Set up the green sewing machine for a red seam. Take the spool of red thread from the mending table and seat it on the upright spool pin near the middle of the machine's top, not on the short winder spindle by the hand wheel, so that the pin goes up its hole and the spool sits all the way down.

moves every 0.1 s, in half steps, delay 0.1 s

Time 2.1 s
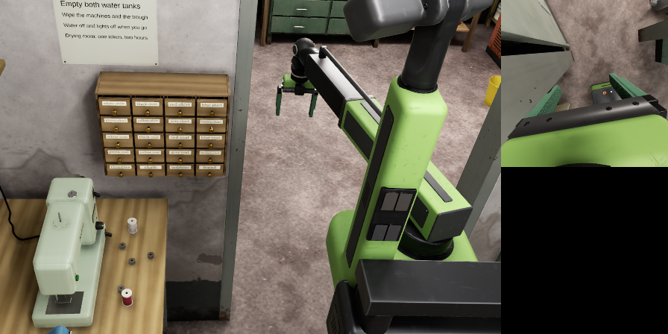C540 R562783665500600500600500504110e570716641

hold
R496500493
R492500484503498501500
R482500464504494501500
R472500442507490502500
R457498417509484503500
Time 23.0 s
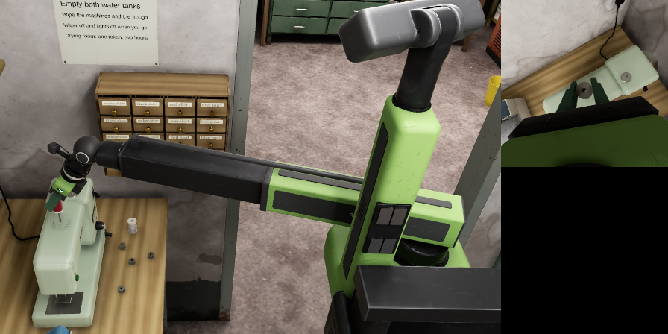C540 R379783534450586511521500598031e438726522

R500510500
R501512502
R501512502
R501512502
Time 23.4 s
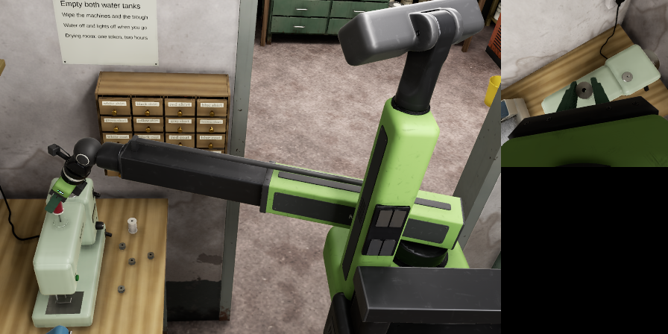C540 R379785534450586511521500598031e438727521

R500510500
R500508500
R500506500
hold
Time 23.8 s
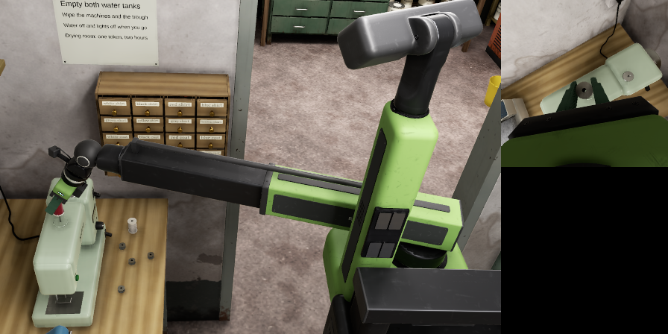C540 R379787534450586511521500598031e438729522

hold
hold
hold
R500506500
R500520500e498520501
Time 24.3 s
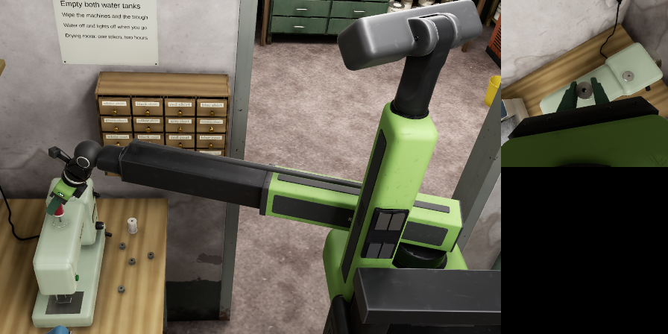C540 R379787534450586511521500598031e438729522

R500536500e498536501
R500548500e498548501
R500550500e498548501
R500538500e498536501
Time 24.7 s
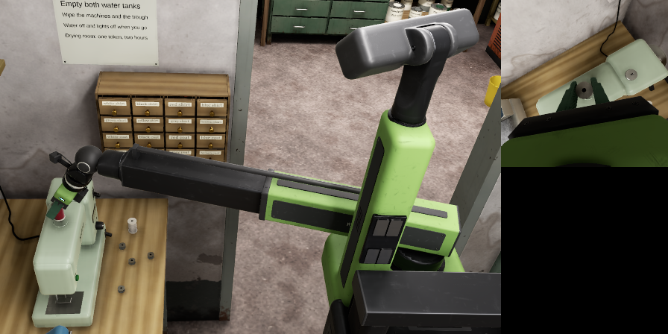C540 R379792534450586511521500598031e438734522

Re498520501
hold
hold
hold
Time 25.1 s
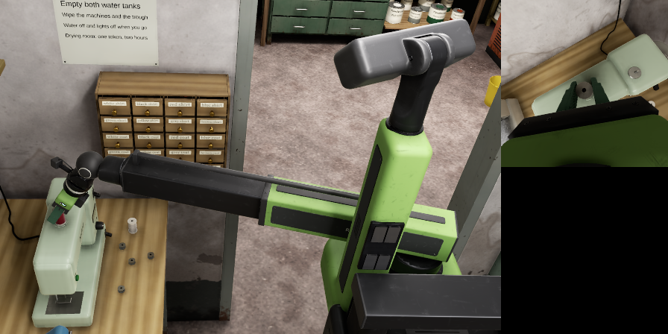C540 R379796534450586511521500598031e438738521

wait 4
R500500500500500500515
hold
hold
hold
R501498502500500500514
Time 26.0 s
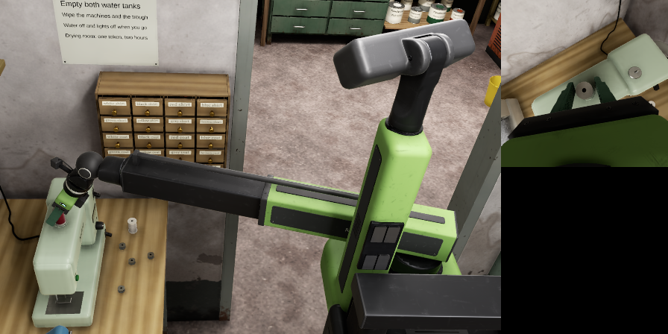C540 R379796534450586511521500598046e438739521

R506498500
R515498499501500502500
R534494495501500504500
R554490490501500508500
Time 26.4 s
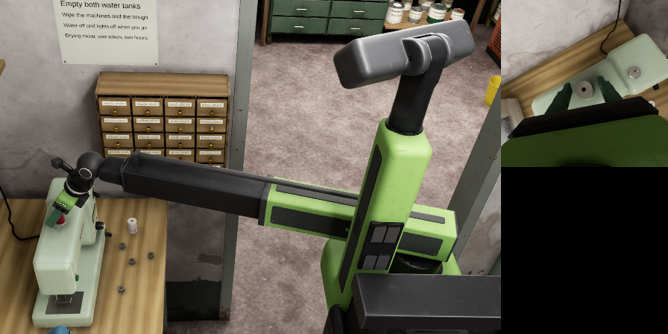C540 R380796534449586511521500598060e439738521

R575486485501500510500
R587484481502500512500
R588482481502500512500
R583482483502500512500
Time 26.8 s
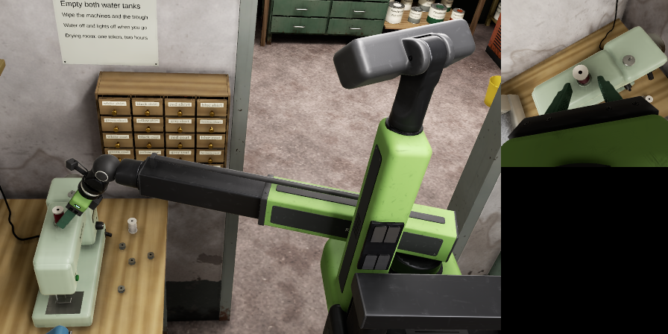C540 R390794532445583512521500598060e451738519

R567486486503500509500
R550490492
R530494494501500504500
hold
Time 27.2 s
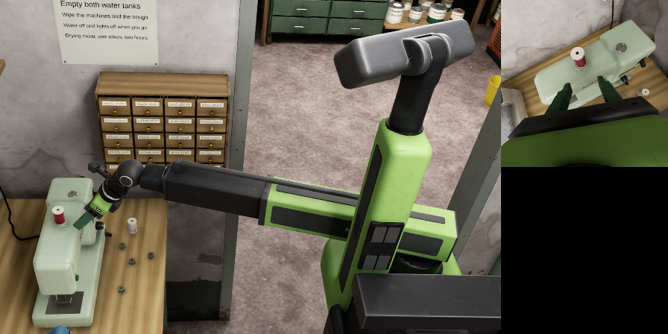C540 R401792530441580513521500598060e466738516

hold
hold
hold
hold
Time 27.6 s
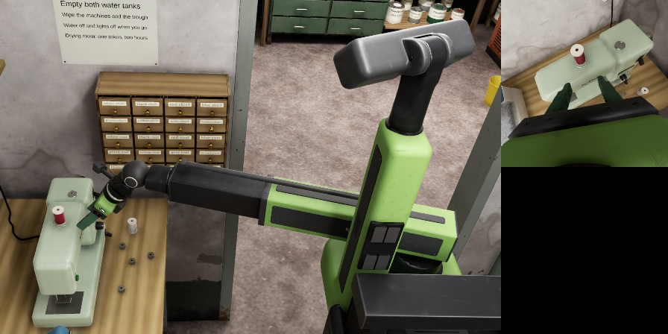C540 R403791529440579513521500598060e468738515

hold
hold
hold
hold
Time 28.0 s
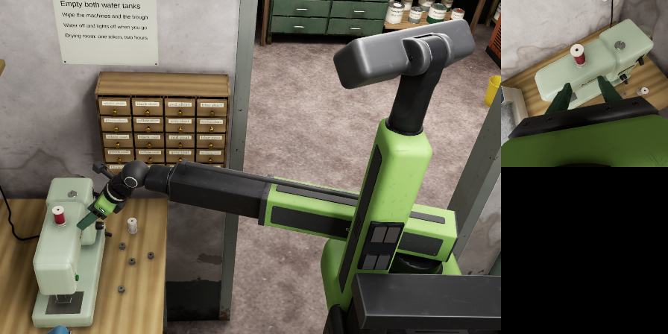C540 R403791529440579513521500598060e468738515

hold
hold
hold
hold
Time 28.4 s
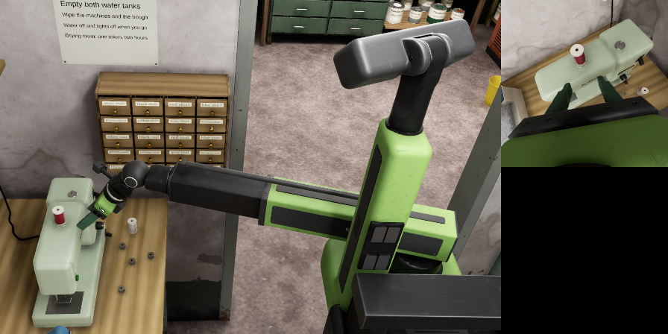C540 R403791529440579513521500598060e468738515

done
